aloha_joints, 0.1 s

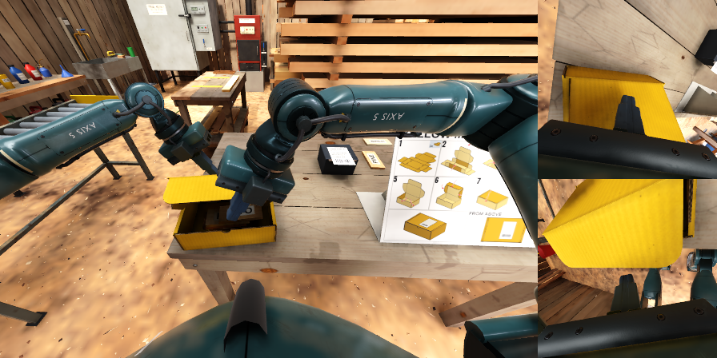R joints 103 28 -87 120 -76 64 -89, 326 39 185, -2 47 -88, 3 -88 -47, 0. L joints 84 41 -74 91 -77 81 -129, 506 113 147, 1 -46 -89, 2 -89 46, 0. Torso joints 315. Base. Camera 113 -8 450, 75 -6 -66, -9 -100 0
[1.468, 0.714, -1.291, 1.590, -1.348, 1.409, -2.255, 0.00, 1.797, 0.494, -1.523, 2.103, -1.322, 1.111, -1.557, 0.00, 0.315, 0.000, 0.000, 0.000]

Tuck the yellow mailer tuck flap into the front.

[1.466, 0.712, -1.292, 1.600, -1.354, 1.401, -2.242, 0.00, 1.795, 0.500, -1.523, 2.106, -1.324, 1.108, -1.559, 0.00, 0.315, 0.000, 0.000, 0.000]
